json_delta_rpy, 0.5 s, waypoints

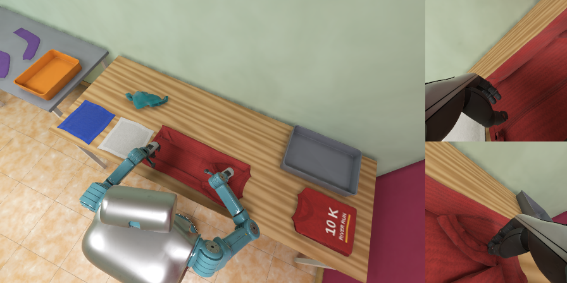R 493 -176 42, 1 0 -100, 91 -42 1, 0, tips 14 41 125, 21 50 125, 2 49 125. L 425 269 72, 5 1 -100, -100 -8 -5, 29, tips 15 -25 124, 21 -69 126, 4 -69 125. Base. Camera 77 -178 1296, 43 13 -90, 44 -90 8

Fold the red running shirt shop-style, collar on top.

{"right": {"position": {"x": -12.0, "y": -3.5, "z": 22.5}, "rotation": {"roll": 0.7, "pitch": 1.4, "yaw": 1.1}, "thumb": {"thumb_x": 5.1, "thumb_y": 30.7, "thumb_z": -15.1}, "index": {"index_x": -2.4, "index_y": -19.7, "index_z": -9.8}, "middle": {"middle_x": 3.3, "middle_y": -9.3, "middle_z": -5.6}}, "left": {"grip": 0.31, "thumb": {"thumb_x": 0.0, "thumb_y": 0.3, "thumb_z": 0.3}, "index": {"index_x": 0.0, "index_y": -0.1, "index_z": 0.0}, "middle": {"middle_x": 0.0, "middle_y": -0.1, "middle_z": 0.0}}, "base": {"forward": 0.0, "left": 0.2, "turn_left": 0.0}}
